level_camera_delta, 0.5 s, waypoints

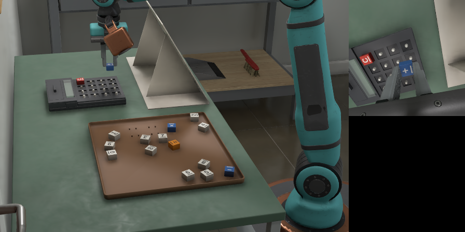R -187 691 1675, 0 100 0, 99 0 16, 22. Base. Camera 791, 1 46 89, 100 -2 0

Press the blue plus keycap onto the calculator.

R500531528501490500478
